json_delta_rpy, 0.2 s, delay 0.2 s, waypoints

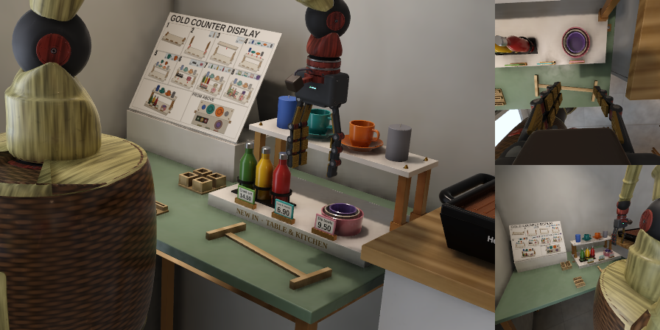R 365 -360 173, 0 0 -100, -27 -96 0, 70. Base. Camera -961 -854 635, 85 41 -32, 45 -89 5

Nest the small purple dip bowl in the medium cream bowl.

{"done": true}
